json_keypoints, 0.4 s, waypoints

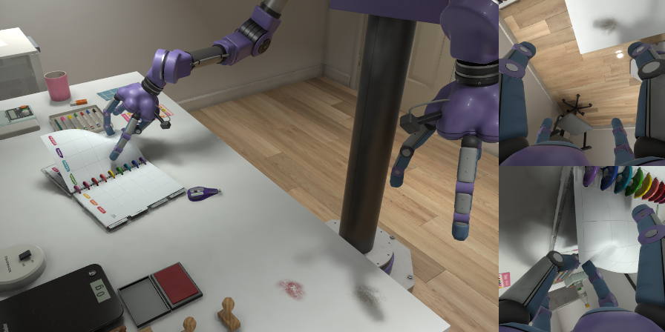R 667 -589 74, 42 -51 -75, 57 -50 65, 0, tips 0 -4 176, 116 0 177, 1 13 175, -125 0 174. L 776 372 307, -4 16 -99, 9 -98 -17, 195, tips 0 110 179, 110 0 179, 0 -110 179, -110 0 179. Camera 1451 392 726, -71 -45 -55, -54 84 -1
{"right": {"points": [616.4, -527.5, 163.7, 660.9, -583.7, 67.0, 672.2, -593.7, 80.0], "thumb": [0.0, -4.5, 175.7], "index": [116.0, 0.0, 177.2], "middle": [0.6, 13.2, 175.4], "ring": [-125.2, 0.0, 173.5]}, "left": {"points": [780.8, 352.9, 425.6, 785.1, 266.6, 289.5, 766.4, 478.2, 325.1], "thumb": [0.0, 109.8, 178.8], "index": [109.9, 0.0, 178.8], "middle": [0.0, -109.8, 178.8], "ring": [-109.9, 0.0, 178.8]}}

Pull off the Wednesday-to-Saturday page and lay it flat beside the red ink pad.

{"right": {"points": [615.6, -550.3, 272.4, 671.4, -600.0, 177.9, 684.9, -606.2, 191.3], "thumb": [0.0, 15.8, 160.7], "index": [115.6, 0.0, 177.4], "middle": [0.3, -17.0, 152.9], "ring": [-128.7, 0.0, 171.2]}, "left": {"points": [780.8, 352.7, 425.6, 785.2, 266.5, 289.4, 766.5, 478.0, 325.2]}}
